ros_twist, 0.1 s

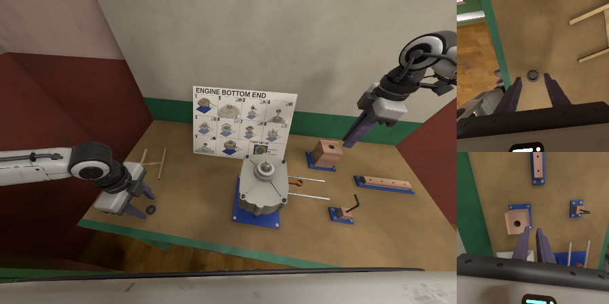R 482 -404 184, -1 0 -100, -92 38 1, 16. L 334 268 43, 0 0 -100, 98 -17 0, 54. Base. Camera 146 -2 550, 63 -1 -77, -2 -100 0

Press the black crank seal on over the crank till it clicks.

right_twist: {linear: {x: 0.000, y: 0.000, z: 0.000}, angular: {x: 0.00, y: 0.00, z: 0.00}}
right_gripper: {position: 0.016}
left_twist: {linear: {x: 0.000, y: 0.000, z: 0.000}, angular: {x: 0.00, y: 0.00, z: 0.00}}
left_gripper: {position: 0.054}
cmd_vel: {linear: {x: 0.000, y: 0.000}, angular: {z: 0.00}}
